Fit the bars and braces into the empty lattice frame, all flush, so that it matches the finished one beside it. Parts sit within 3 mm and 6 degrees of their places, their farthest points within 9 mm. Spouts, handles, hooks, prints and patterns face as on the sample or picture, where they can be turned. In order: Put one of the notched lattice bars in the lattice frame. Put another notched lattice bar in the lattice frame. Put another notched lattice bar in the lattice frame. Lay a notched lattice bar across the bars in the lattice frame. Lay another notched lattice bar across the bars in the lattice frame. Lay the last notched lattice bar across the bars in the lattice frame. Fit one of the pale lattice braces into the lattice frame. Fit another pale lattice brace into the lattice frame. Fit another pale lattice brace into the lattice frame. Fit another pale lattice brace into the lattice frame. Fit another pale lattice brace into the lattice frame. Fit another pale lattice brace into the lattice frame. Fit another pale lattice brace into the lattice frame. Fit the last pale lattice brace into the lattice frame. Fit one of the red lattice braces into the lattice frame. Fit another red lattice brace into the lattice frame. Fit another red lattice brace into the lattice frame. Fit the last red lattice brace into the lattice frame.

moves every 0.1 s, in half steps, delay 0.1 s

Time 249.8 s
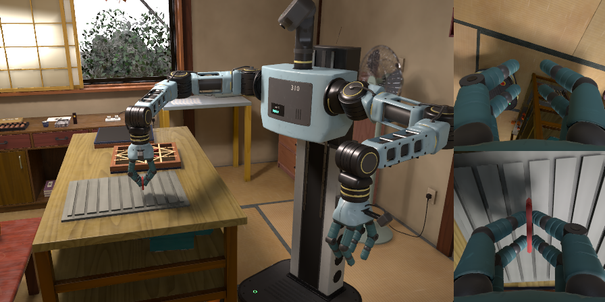C518 R428629568499600499401499483000t519492629i519508630m481507631r481492630e456560639 L570626446503600496414501449024t519520631i519480631m481480630r481521631e632565489

R467488638498530500500
R467494642498532500500
R465498644498530500500
R465500644498532498500
R465500642498532498500
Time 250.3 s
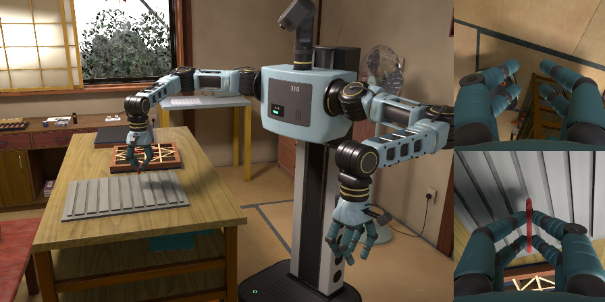C518 R421627597499600497400499505000t519492629i519508630m481507631r481492630e460560664 L570626446503600496414500449024t519520631i519480631m481480630r481521631e632565489

R467500642498532500500
R467500642500530500500
R467500642500530500500
R467500640500530500500
R467502640498532502500
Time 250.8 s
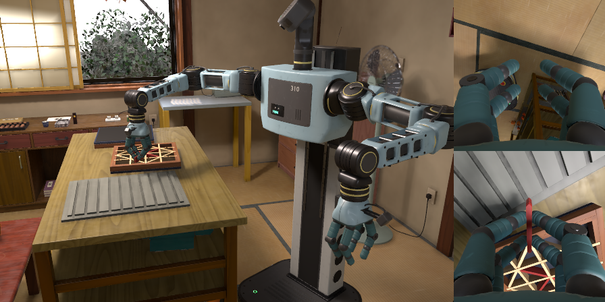C518 R414628626499600496404500527000t519492629i519508630m481507631r481492630e469561681 L570626446503600496414500449024t519520631i519480631m481480630r481521631e632565489

R469506634498532502500
R470510628498530502500
R475516609498530502500
R480520587498528502500
R487522561500522502500
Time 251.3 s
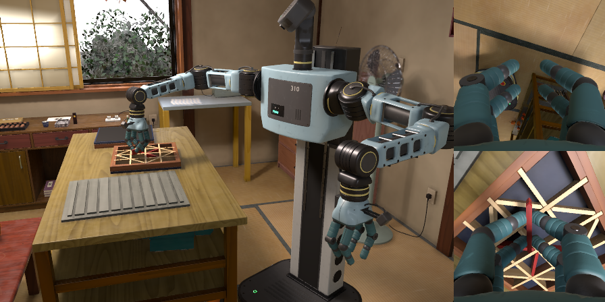C518 R407630650496600494412500548000t519492629i519508630m481507631r481492630e476562690 L570626446503600496414500449024t519520631i519480631m481480630r481521631e632565489

R492520536500516502500
R497512518
Rt500526483
hold
hold
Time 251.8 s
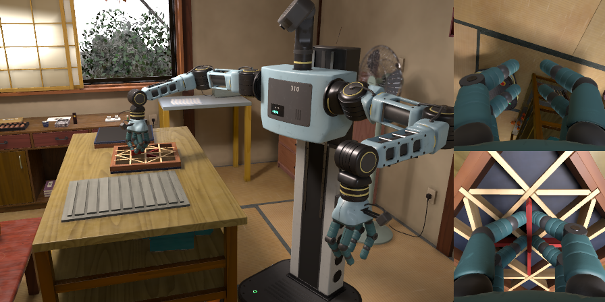C518 R406633655495600494416499554000t519492629i519507630m481507631r481492630e477562690 L569626446503600496414500449024t519520631i519480631m481480630r481521631e632565489

hold
hold
hold
R502498498
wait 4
R500508502502502498500
R500514502502504498500
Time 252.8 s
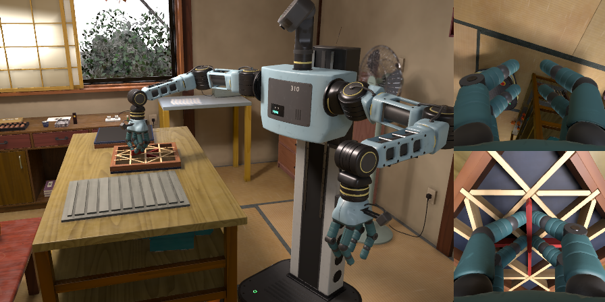C518 R406633655495600494416499554000t519492629i519507630m481507631r481492630e477562690 L569626446503600496414500449024t519520631i519480631m481480630r481521631e632565489

R500514504
R502510504502502500500
R502506504506500496500
R502508500512500493500t500525484i500459464m500458462
R500510498512500493500
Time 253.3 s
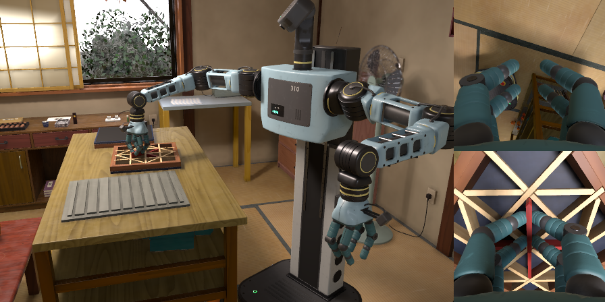C518 R406635655497600497417499555000t519492629i519507630m481508631r481492630e475563688 L570626446503600496414500449024t519520631i519480631m481480630r481521631e632565489

R500512498510500496500
hold
hold
hold
R502504500
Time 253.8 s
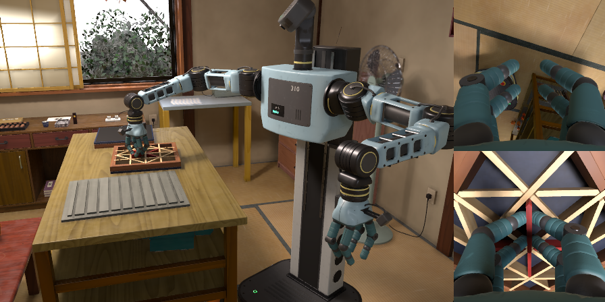C518 R406637655500600502416499555000t519492629i519507630m481507631r481492630e473563686 L570626446503600496414500449024t519520631i519480631m481480630r481521631e632565489

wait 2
R502502500t500513493i500476485m500475484r500523486
R502500500t500499500i500501500m500499500r500499500
R502496500t500498500i500502500m500502500r500498500
R504490500t500496500i500504500m500504500r500496500
R506478498498500498500t500491500i500510500m500511499r500491500
R512468495496500496500t500490501i500511500m500512499r500490500
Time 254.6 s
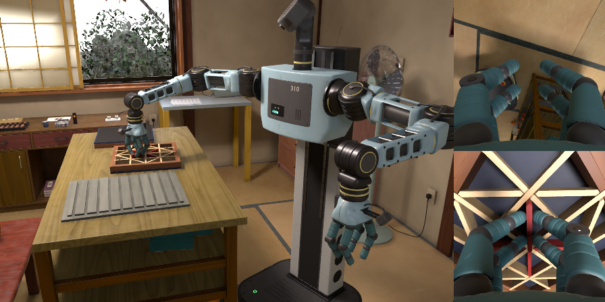C518 R406636655500600502416499555010t519486630i519513631m481513631r481487631e473563687 L569626446503600496414500449024t519520631i519480631m481480630r481521631e632565489

R520468491494502494500t500494501i500508500m500508500r500493500
R523476489494502494500i500503500m500503500
R523488489494500494500
R518500491496500494500
R512514495
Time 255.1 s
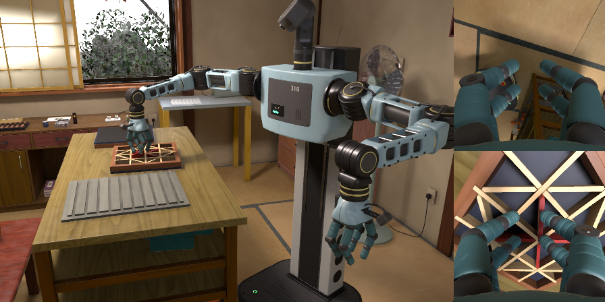C518 R410632653504600498417504555024t519480631i519520631m481521631r481480631e475562688 L570626446503600496414500449024t519520631i519480631m481480630r481521631e632565489

R506526500t500499500
R502534500
R502538502
R502530502
hold
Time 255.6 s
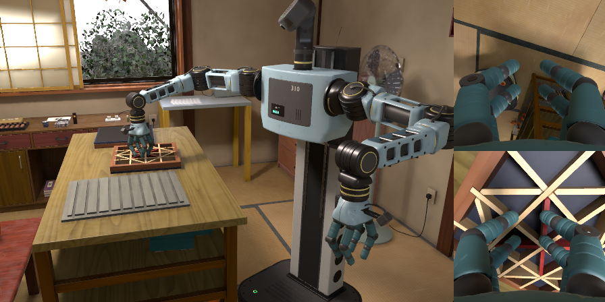C518 R411636653504600498417505556024t519479631i519520630m481520630r481480631e474563688 L570626446503600496414500449024t519520631i519480631m481480630r481521631e632565489

Rm500500501
hold
hold
R502502500t500487500i500515501m500515501r500486500
R502490500t500475500i500532500m500531500r500474500
R502478502t500466500i500549496m500548496r500465500
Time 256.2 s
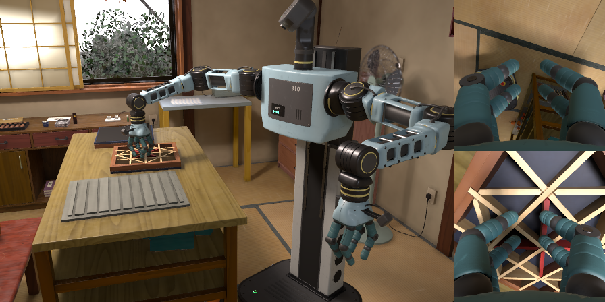C518 R411636652504600498417505555036t519472631i519524631m481525631r481474631e474563688 L570626446503600496414500449024t519520631i519480631m481480630r481521631e632565489

R502462504t500472500i500538497m500536497r500471500
R504446504500498500500i500519498m500518498
R508436504500494500500i500501501m500502501
R516440507500482500500m500497502
R522450509500468500500r500498500
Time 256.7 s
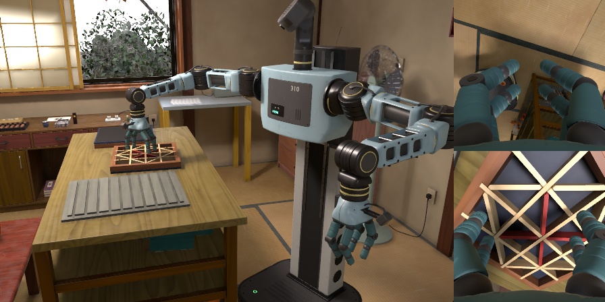C518 R411627653505600498416505554107t519440631i519563630m481563630r481441631e476562690 L570626446503600496414500449024t519520631i519480631m481480630r481521631e632565489

R529464513500458500500i500498501
R533476516500452500500m500499500
R535488516500452500500
R535494516500450500500
R535498516500450500500
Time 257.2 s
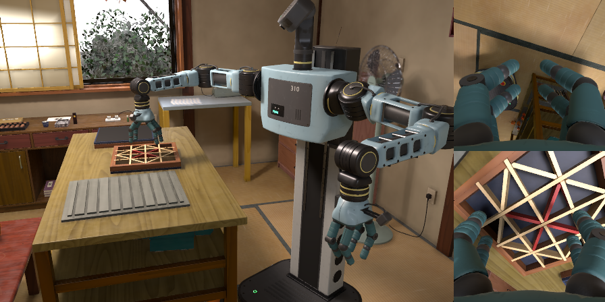C518 R417621655504600499403504526105t519439631i519561631m481560631r481439631e482561695 L570626446503600496414500449024t519520631i519480631m481480630r481521631e632565489

R535500516500450500500
R537500516500452502500
R537500516500452502500
R537498518500452500500e531502522
R535498516500450500500e529504521
